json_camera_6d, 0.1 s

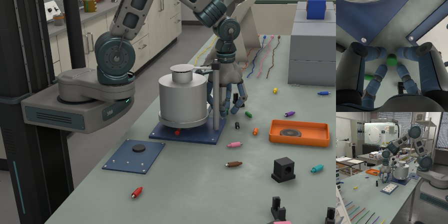R 185 -11 1428, 4 92 38, 29 -37 88, 35, tips 0 -27 157, 27 0 157, 0 27 157, -27 0 157. Base. Camera 567, -4 -92 -39
{"arm": {"position": [0.185, -0.011, 1.428], "rotation": [-0.956, -0.078, 0.283, 0.292, -0.372, 0.881], "gripper": 0.035, "thumb": [0.000, -0.027, 0.157], "index": [0.027, 0.000, 0.157], "middle": [0.000, 0.027, 0.157], "ring": [-0.027, 0.000, 0.157]}, "base": [0.000, 0.000, 0.000]}

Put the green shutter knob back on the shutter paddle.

{"arm": {"position": [0.184, -0.011, 1.427], "rotation": [-0.956, -0.072, 0.285, 0.291, -0.379, 0.879], "gripper": 0.016, "thumb": [0.000, -0.016, 0.157], "index": [0.016, 0.000, 0.157], "middle": [0.000, 0.015, 0.157], "ring": [-0.016, 0.000, 0.157]}, "base": [0.000, 0.000, 0.000]}
